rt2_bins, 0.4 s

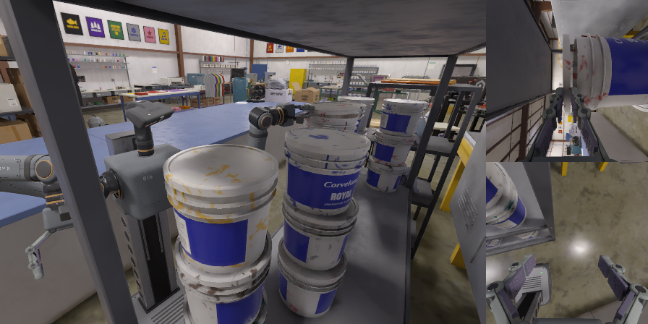R 386 -331 1134, 43 -16 -89, -11 -99 12, 106. L 497 470 1408, 26 97 3, 2 2 -100, 12. Camera 922 -334 1557, -64 66 -39, 72 70 1

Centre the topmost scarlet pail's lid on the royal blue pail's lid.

0 128 128 128 128 128 128 0 135 96 139 125 131 91 255
